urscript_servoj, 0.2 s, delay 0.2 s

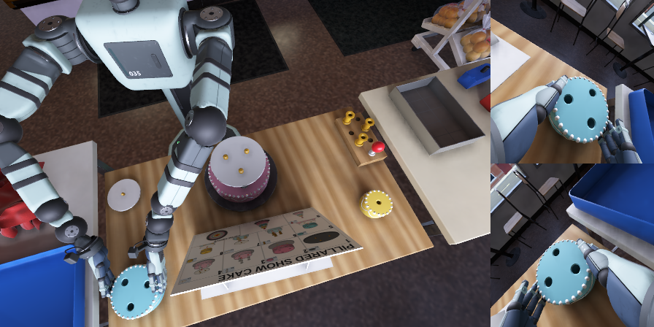R joints 92 22 46 66 1 -1 43, 685 -72 80, 27 90 -34, 67 -43 -61, 26, tips 46 87 63, 22 122 79, 4 130 83, -15 123 81. L joints 93 2 44 63 13 13 66, 684 -41 80, 43 -83 -35, -57 -55 61, 26, tips 46 -87 63, 22 -122 80, 4 -130 84, -15 -123 81. Torso joints 686. Base. Camera 653 311 799, -40 -4 -91, 1 100 -5
servoj([1.5971, 0.3871, 0.8113, 1.1537, 0.0255, -0.0251, 0.7456]) # right
rq_move(173) # right
set_thumb([0.046, 0.087, 0.063]) # right
set_index([0.022, 0.122, 0.079]) # right
set_middle([0.004, 0.130, 0.083]) # right
set_ring([-0.015, 0.123, 0.081]) # right
servoj([1.6288, 0.0411, 0.7639, 1.1019, 0.2199, 0.2306, 1.1553]) # left
rq_move(172) # left
set_thumb([0.046, -0.087, 0.063]) # left
set_index([0.022, -0.122, 0.080]) # left
set_middle([0.004, -0.130, 0.084]) # left
set_ring([-0.015, -0.123, 0.081]) # left
set_torso([0.686])
set_base([0.000, 0.000, 0.0000])

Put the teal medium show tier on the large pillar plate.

servoj([1.5944, 0.3721, 0.8173, 1.1504, 0.0275, -0.0240, 0.7526]) # right
rq_move(177) # right
set_index([0.022, 0.120, 0.082]) # right
set_middle([0.004, 0.130, 0.085]) # right
set_ring([-0.015, 0.122, 0.082]) # right
servoj([1.6186, 0.0215, 0.7705, 1.0767, 0.2208, 0.2207, 1.1582]) # left
rq_move(175) # left
set_thumb([0.047, -0.087, 0.063]) # left
set_index([0.022, -0.120, 0.082]) # left
set_middle([0.004, -0.130, 0.085]) # left
set_ring([-0.014, -0.121, 0.083]) # left
